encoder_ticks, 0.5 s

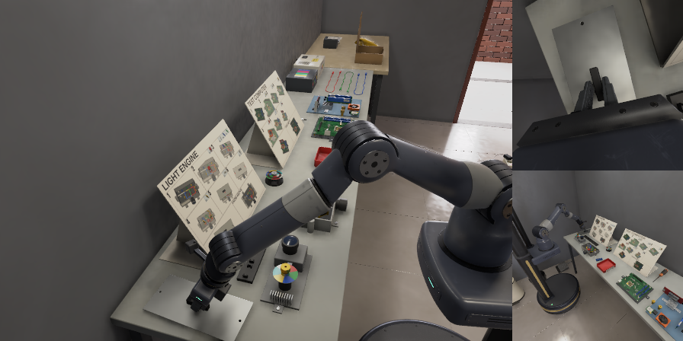R joints -17 72 51 -22 38 48, 730 153 24, 41 -11 -91, -28 -96 -1, 20. Torso joints 536. Base. Camera 508 721 771, 11 -84 -53, -99 -11 -2
1854,2866,2624,1802,2480,2596,20,536,0,0,2048

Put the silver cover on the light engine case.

1855,2851,2628,1808,2490,2589,0,536,0,0,2048
